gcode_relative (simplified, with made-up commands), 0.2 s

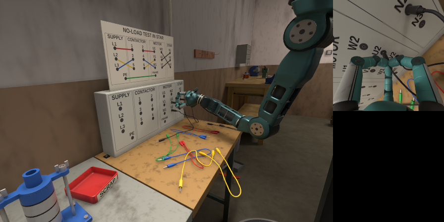R 644 -154 158, 94 -2 -34, -34 1 -94, 1, tips 0 -9 137, 7 4 138, -7 4 138. Base. Camera 147 667 381, 55 -79 -27, -82 -57 -4

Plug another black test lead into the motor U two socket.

G91 G1 X5.8 Y-0.4 Z-0.2 A0.0 B0.0 C0.0 S0.0
M100 (thumb) 0.0 2.5 0.6
M100 (index) -0.3 0.3 0.1
M100 (middle) -3.1 1.5 -0.1
